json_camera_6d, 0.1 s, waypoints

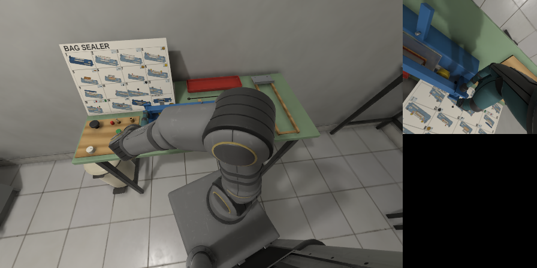R -209 -65 600, -3 -83 56, -22 55 80, 18, tips 13 18 105, 13 61 105, 6 37 62. Base. Head -25 57. Camera 1374, 0 -54 -84
{"arm": {"position": [-0.209, -0.065, 0.600], "rotation": [0.976, 0.100, 0.194, -0.217, 0.553, 0.805], "gripper": 0.018, "thumb": [0.013, 0.018, 0.105], "index": [0.013, 0.061, 0.105], "middle": [0.006, 0.037, 0.062]}, "base": [0.000, 0.000, 0.000], "head": [-0.436, 0.996]}

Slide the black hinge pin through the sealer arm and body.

{"arm": {"position": [-0.210, -0.072, 0.603], "rotation": [0.974, 0.105, 0.201, -0.226, 0.541, 0.810], "gripper": 0.019, "thumb": [0.013, 0.018, 0.105], "index": [0.013, 0.061, 0.105], "middle": [0.006, 0.037, 0.062]}, "base": [0.000, 0.000, 0.001], "head": [-0.436, 0.996]}
